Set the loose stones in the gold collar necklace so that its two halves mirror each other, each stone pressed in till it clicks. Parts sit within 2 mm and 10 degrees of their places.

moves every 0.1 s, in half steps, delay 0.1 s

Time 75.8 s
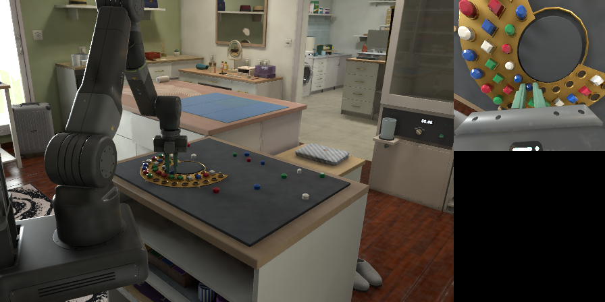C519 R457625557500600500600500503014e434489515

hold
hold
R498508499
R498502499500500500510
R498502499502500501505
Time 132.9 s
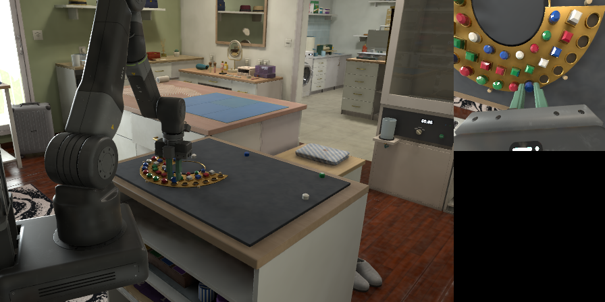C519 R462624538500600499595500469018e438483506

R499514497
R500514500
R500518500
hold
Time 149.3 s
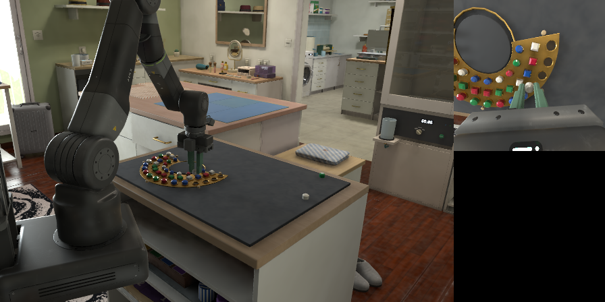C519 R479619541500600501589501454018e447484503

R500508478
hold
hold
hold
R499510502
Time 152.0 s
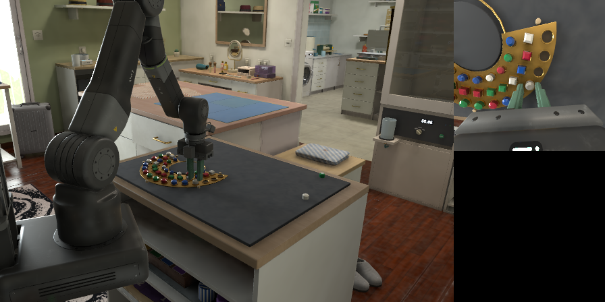C519 R479621540500600500588500453024e447484504

R487488579503496499500
R484490593501496498500
R484490601501496498500
R485492599503494499500
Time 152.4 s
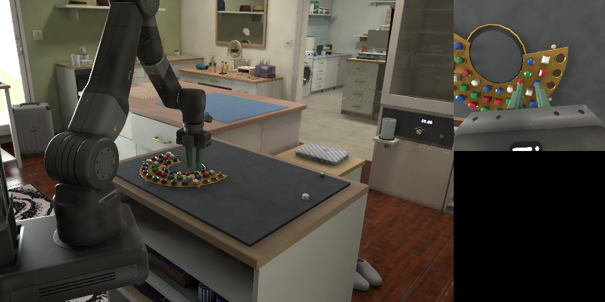C519 R476618558501600501590499456032e443488511

R485494599503494499500
R483496598503496499500
R483498598503496499500
R483500598503496499500
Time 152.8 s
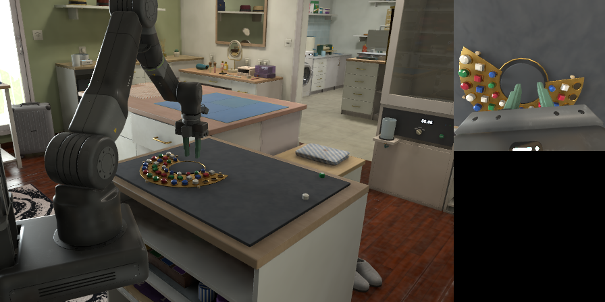C519 R473616578501600502591500459033e442494519

R482502600503494499500
R484504601503494499500
R485506599503496499500
R483508598503496499500
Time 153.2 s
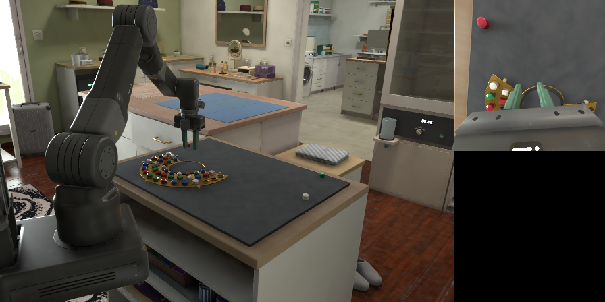C519 R469616603502600503593500463033e439508533

R483510598503496499500
R483512598504494498500
R485514592506494499500
R487514581504496501500
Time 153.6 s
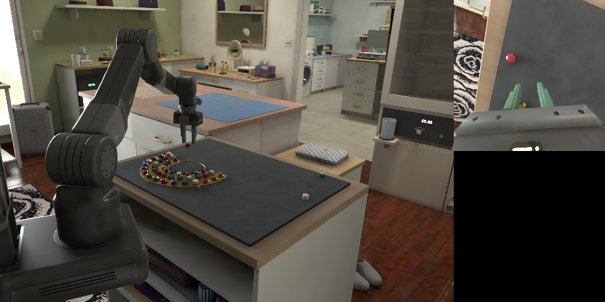C519 R466618623502600504594499466033e437520541

R490512561503496499500
R492510540
R496504519503498499500
hold
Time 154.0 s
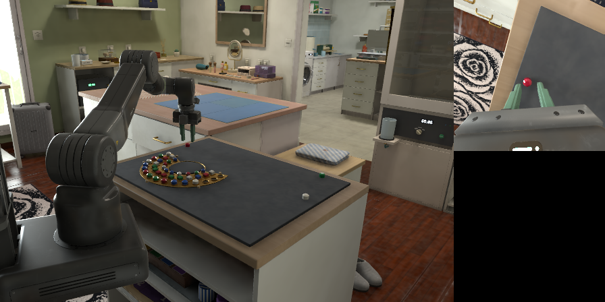C519 R464621638502600506595500469033e436536549

hold
hold
R497516498
R496528499
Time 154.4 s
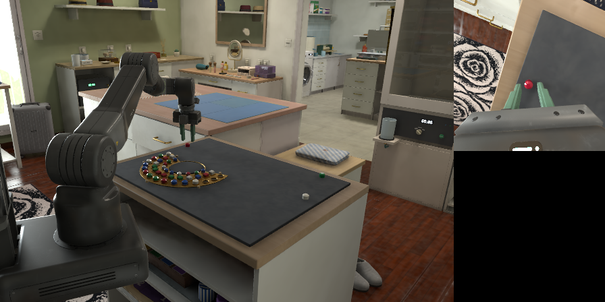C519 R464622638502600507595500469033e436537550

R497526498
R498514499
hold
R499500497
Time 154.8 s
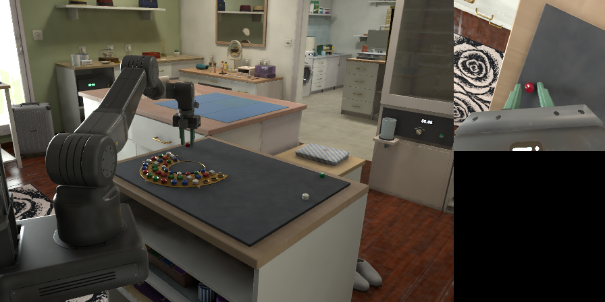C519 R463626638502600507595500469033e436539550

R499500497500500500467
R499500497
hold
hold
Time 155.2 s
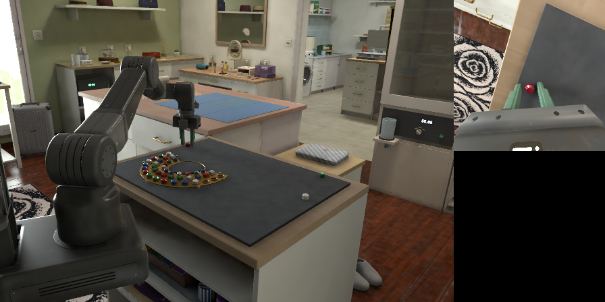C519 R463626638502600506595500469019e436539550

hold
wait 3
R499478497
R500460493
R506462470
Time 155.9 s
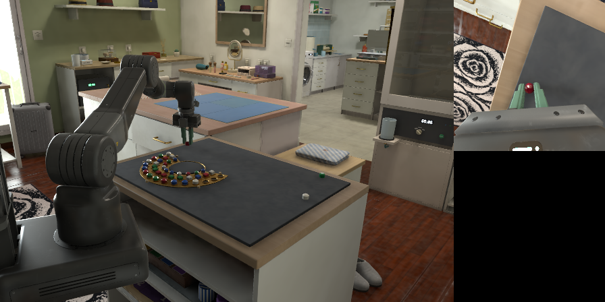C519 R463622638502600507595500469019e436536549

R513478443500502500500
R519484420
R522486406500502500500
R523488399500504500500
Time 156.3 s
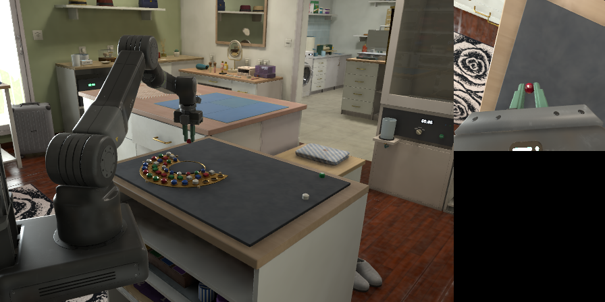C519 R467618622502600507595500468019e438518540

R523490399
R523492399498502499500
R523494399498502499500
R525496401
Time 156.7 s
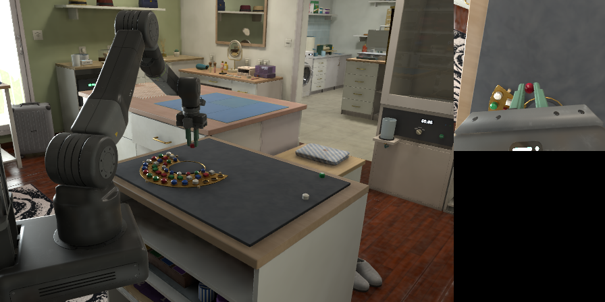C519 R473616600503600507594500466019e441503529

R525498401499502502500
R523500399499504502500
R523502399
R523504399498502499500
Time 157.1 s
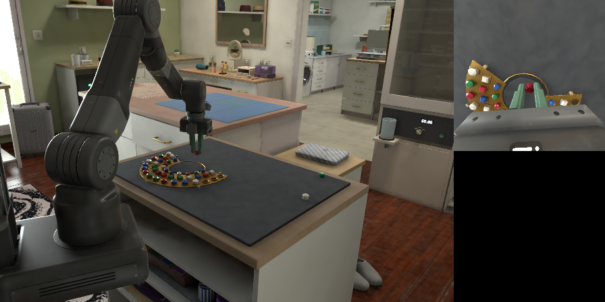C519 R478616581502600507593501464019e443495520

R525508401
R525510401500502500500
R523512399500504500500
R522512406
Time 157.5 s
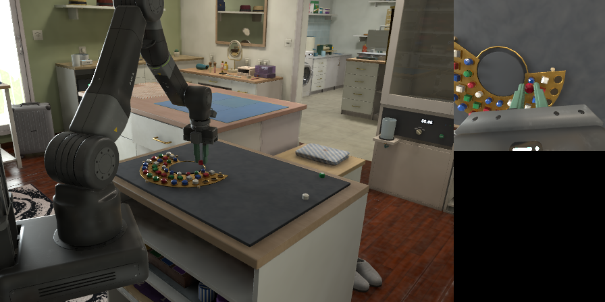C519 R484618557502600507593501462019e448487508

R521512417498502499500
R514512437
R510510458500502500500
R505506479
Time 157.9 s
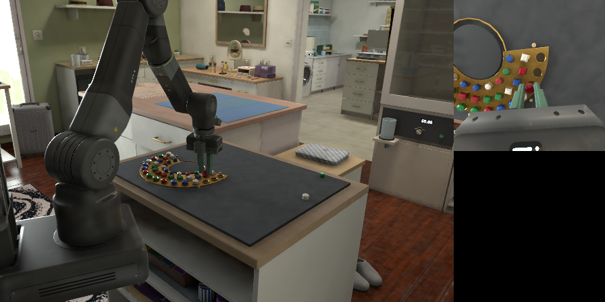C519 R488620543503600507592500461019e451485504

hold
hold
hold
hold
R497510501
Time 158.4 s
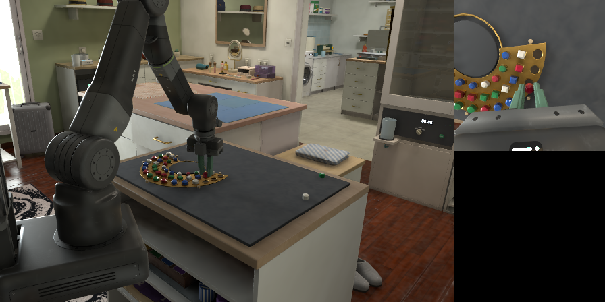C519 R488620542503600506592500461019e451485504

R498520503
R499522502
R498518499
R499516497
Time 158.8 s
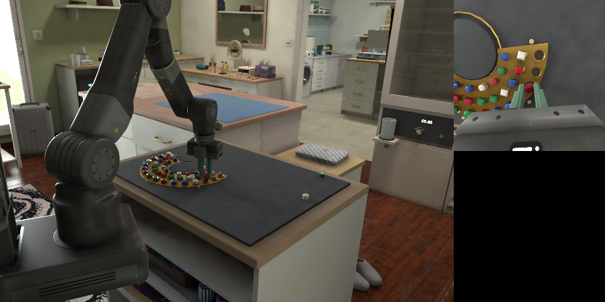C519 R488624543502600506592500461019e452487507

R499516497
R499516497
R499516497
R499516497
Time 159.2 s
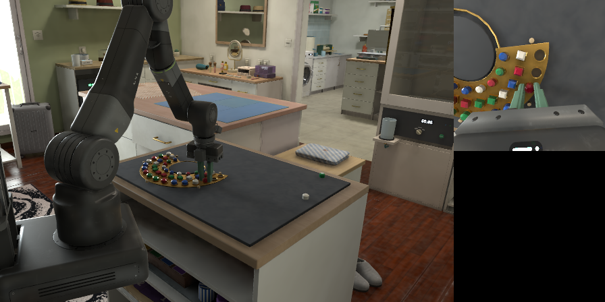C519 R488626543503600507592500461019e453488508

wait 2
R499510497
R499504497500500500510
R499502497500500500505
hold
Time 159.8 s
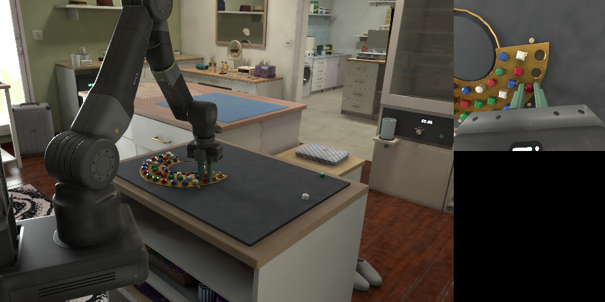C519 R488626543503600507592500461019e453488507

hold
hold
hold
R498498499
R498480499
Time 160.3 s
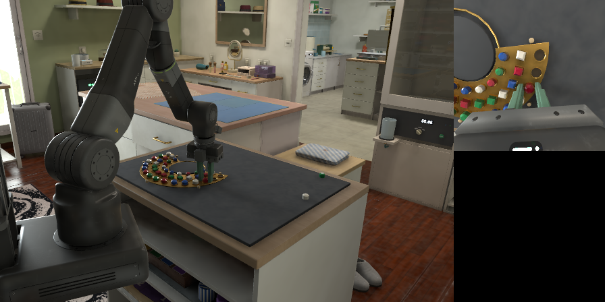C519 R488626543503600507592500461024e453488508

R504464498
R528468502501502498500
R556482507501504498509
R582488511503504499500
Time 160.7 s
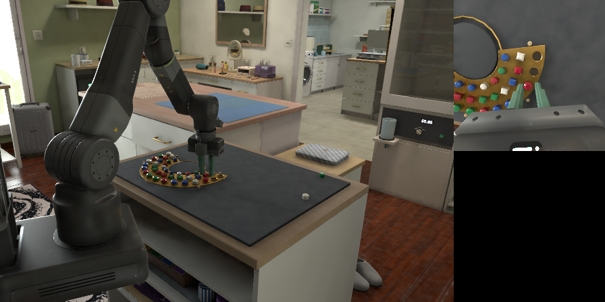C519 R490620543503600507592500461024e452485504

R599488515503504499500
R605490514503506499500
R605492514
R605494514502504497500
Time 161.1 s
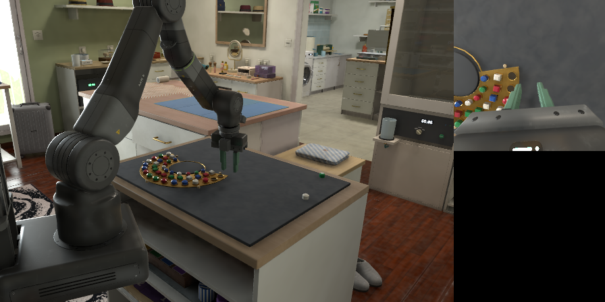C519 R511617547504600508590500457033e462489504

R603496516502506497500
R603498516504506498500
R605500514504504498500
R605502514504504498500
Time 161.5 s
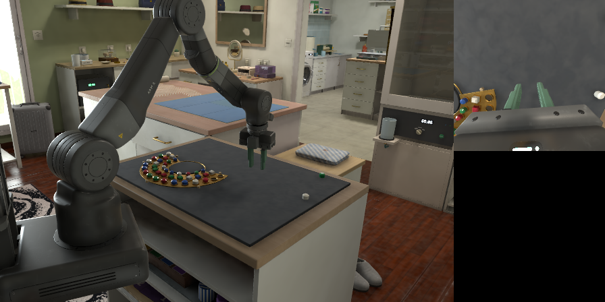C519 R537616551505599510588500453033e478499506

R605504514502506497500
R605506514502506497500
R602508515504504498500
R602510515504504498500
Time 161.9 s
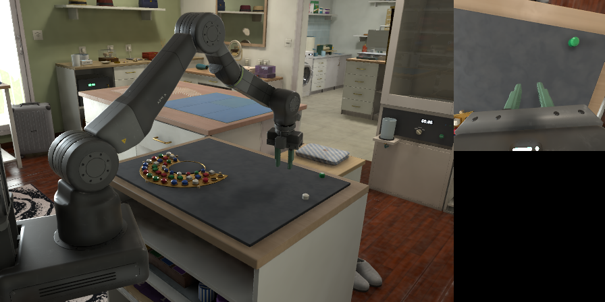C519 R560617555506599512587500450033e490512508

R602512515502504497500
R597514514502506497500
R587514512504506498500
R564512510504504498500
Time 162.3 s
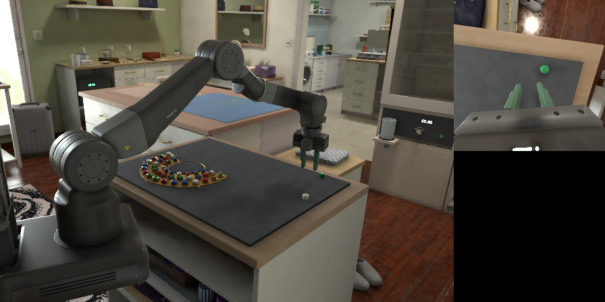C519 R582620558508599513585500447033e502531510

R543508505502502497500
R520504502502502497500
hold
hold
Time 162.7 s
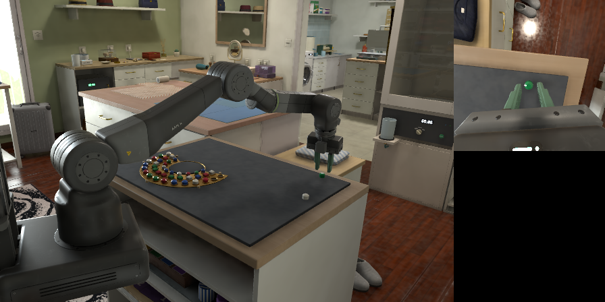C519 R590621559509599514584500446033e505538511

hold
hold
R497500501
hold
hold
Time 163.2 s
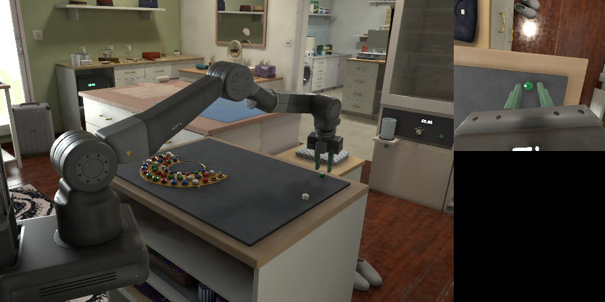C519 R590621560510598515584500445033e505538511

hold
R498516499
R499528502
R499524502
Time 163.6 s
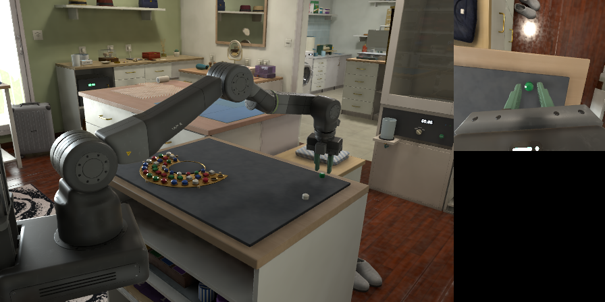C519 R590623560510598515584500445033e505539511

R498512499
R497506498
hold
hold
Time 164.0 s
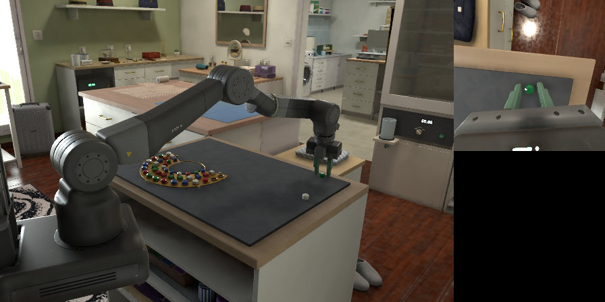C519 R590626560510598515584500446033e506541511

R499500497500500500467
hold
hold
R498500499
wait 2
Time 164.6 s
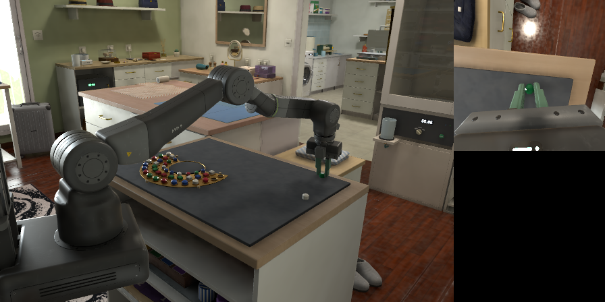C519 R590626560509598515584500445018e506541512

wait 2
R498478499
R494460498
R467462494
R438478491500498500500
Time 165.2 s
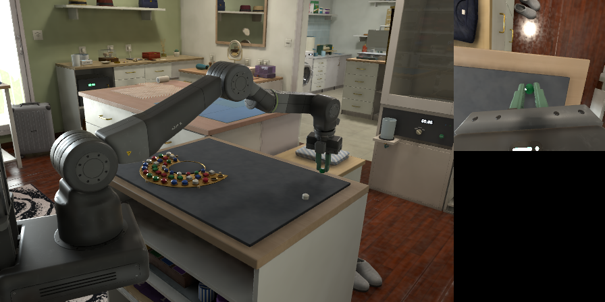C519 R588620560510598515584500445018e503534511

R411482487500496500500
R397486484
R389488484499498502500
R389490484499498502500
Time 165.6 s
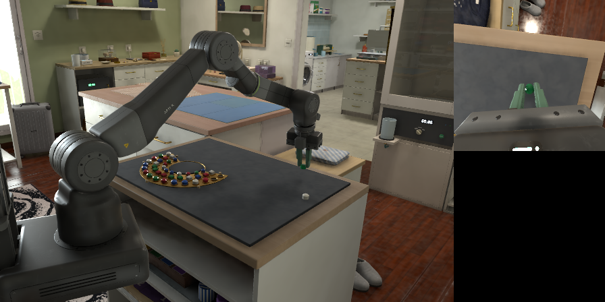C519 R566616557509598515585500447018e491514508

R389492484500496500500
R388496483
R388500483499498502500
R388502486499496502500
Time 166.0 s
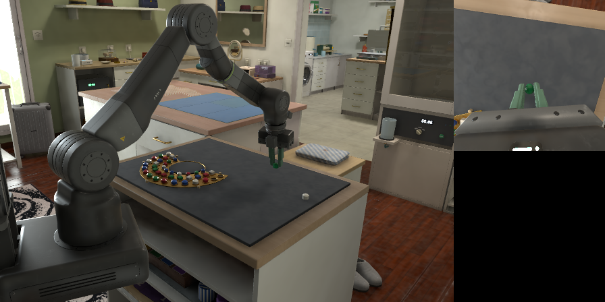C519 R542615554509598515586500449018e477499506

R390504487
R389506484
R389508484500498500500
R391510485500496500500
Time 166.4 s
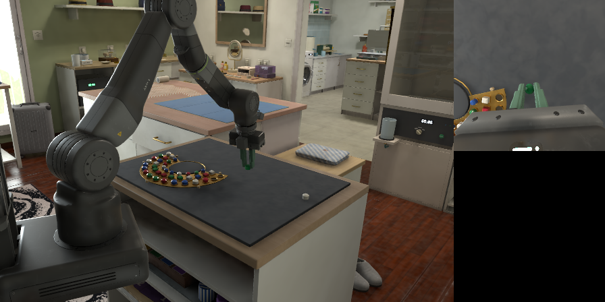C519 R521616552509598515587499450018e468492505

R398514485
R407516487501498503500
R429514490501498503500
R454510493
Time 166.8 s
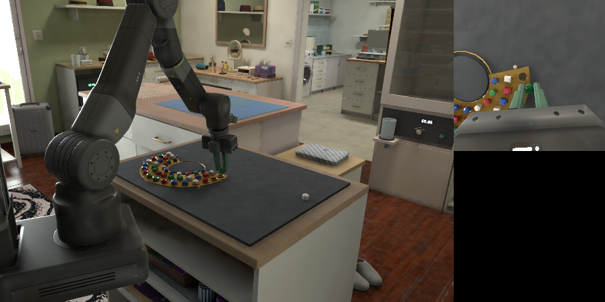C519 R498619549508598515588500452018e455487504

R477506494500498500500
hold
hold
hold
hold
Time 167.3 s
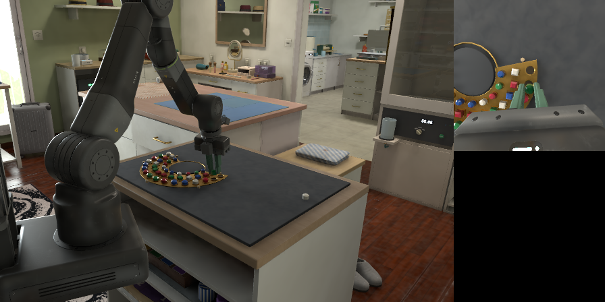C519 R495620548508599515588500453018e453486504

hold
R499502497
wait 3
R499510502
R498520503
R499522502
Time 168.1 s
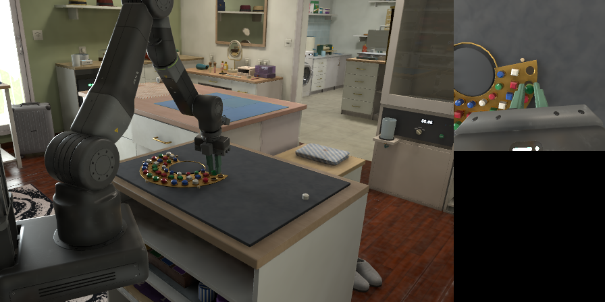C519 R495621549508599515588500453018e454488506

R498516499
R499514497
R499516497
R499516497
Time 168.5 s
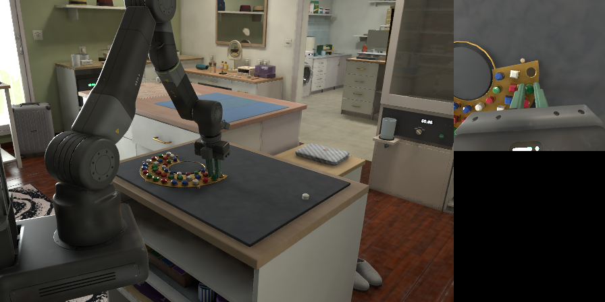C519 R495625549508599515588500453018e455489508

R499518497
hold
hold
hold
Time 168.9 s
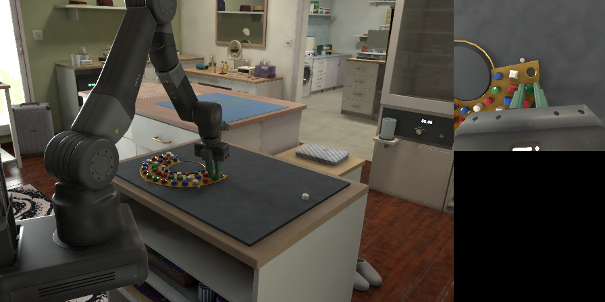C519 R495625549509598516588500453018e455489508

R498510499
R498504499499500502510
R499502497499500502506
R499502497500500500500
hold
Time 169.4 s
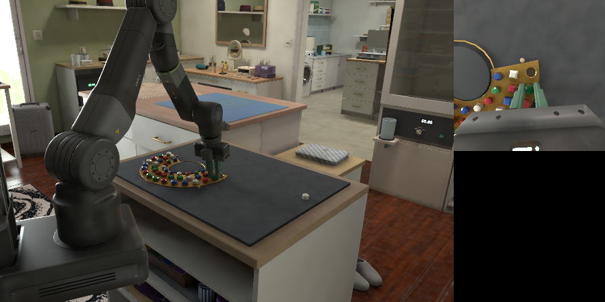C519 R495625549508599515588500453018e455489508

hold
hold
R500496500
R498480499
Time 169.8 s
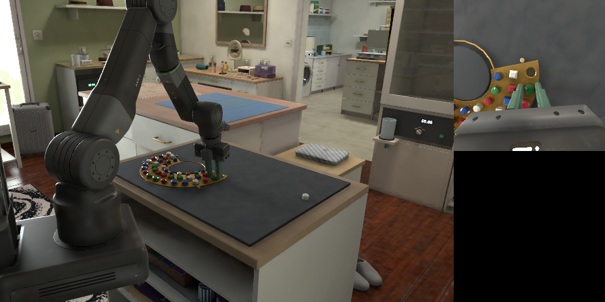C519 R495625549508599515588500453024e455489508

R503464495
R525468485499502502500
R551480475496504502509
R575486462495506504500
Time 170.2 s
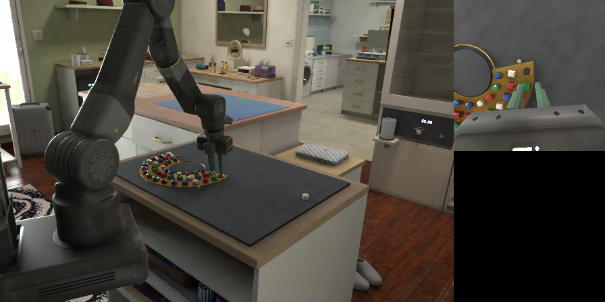C519 R501619547508599514588500452024e457486503

R588488457495506504500
R593490453494506501500
R595492454494506501500
R595496454495506504500
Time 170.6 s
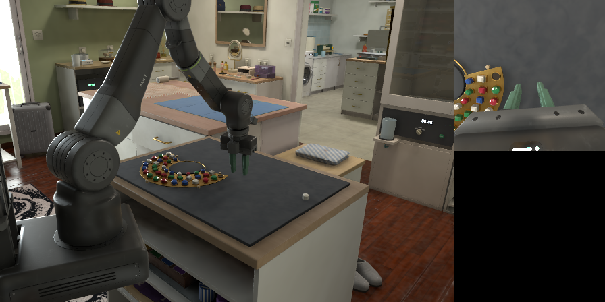C519 R518616538506599510586500449033e465488500

R595502454495506504500
R593504453494506501500
R592506454494506501500
R592510454496508502500
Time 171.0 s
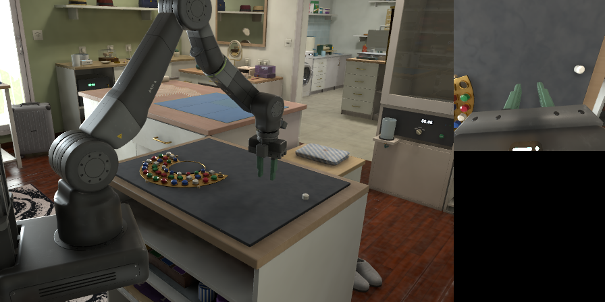C519 R542617527503600505583500444033e480495495

R592514454496508502500
R587516458493506503500
R577518463493504503500
R557516471496504502500
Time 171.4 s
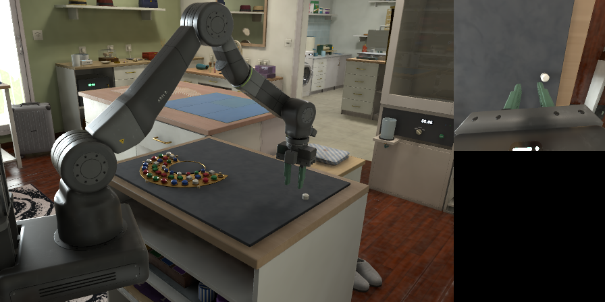C519 R562620518501600501580500440033e493504493

R536512479497504501500
R517508490
R504504498500502500500
hold
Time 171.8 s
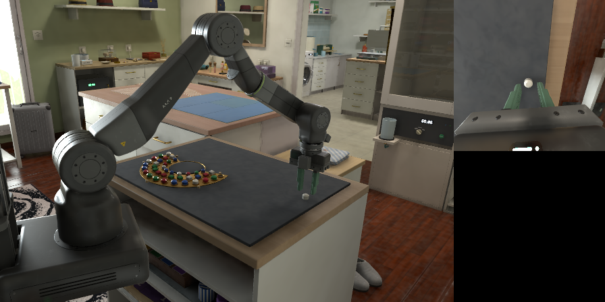C519 R567622516500600500579500439033e497507493

hold
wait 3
R497500501
hold
hold
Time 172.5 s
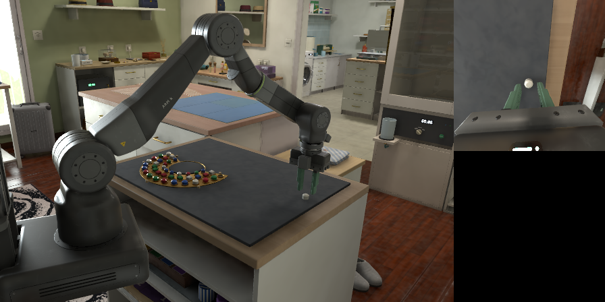C519 R567621516500600500579500438033e497507493

hold
R498516499
R497528501
R497524501
R499512502
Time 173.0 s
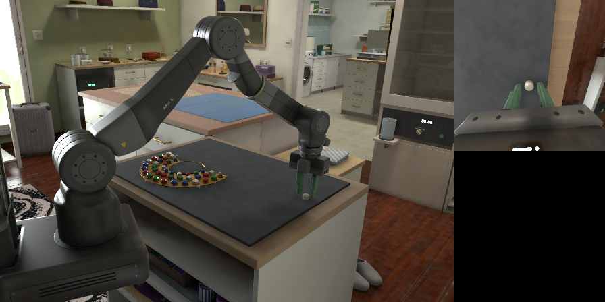C519 R567626516500600500579500438033e498510494

R498506499
hold
hold
R498500499500500500467
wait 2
